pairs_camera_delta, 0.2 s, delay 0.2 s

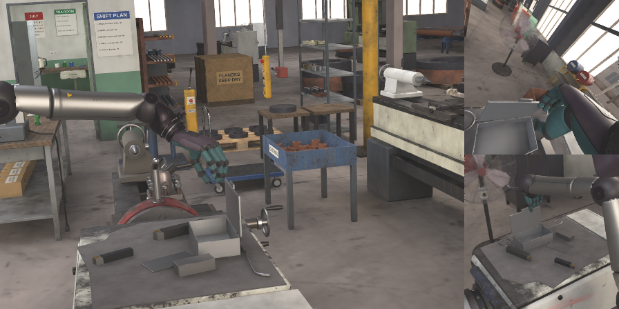R -47 57 1598, 27 95 14, 88 -18 -44, 23, tips 16 30 123, 21 68 125, 4 70 125, -12 72 122, -28 74 109. Camera 1824, -6 -97 -22

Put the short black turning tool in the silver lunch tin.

position x=-110 y=+50 z=-11 rotation rx=+4.2 ry=+12.4 rz=+8.7 grip=+10 thumb thumb_x=-1 thumb_y=-8 thumb_z=+1 index index_x=+0 index_y=+3 index_z=+1 middle middle_x=+0 middle_y=+1 middle_z=+1 ring ring_x=+0 ring_y=+0 ring_z=+0 little little_x=+0 little_y=+0 little_z=+0
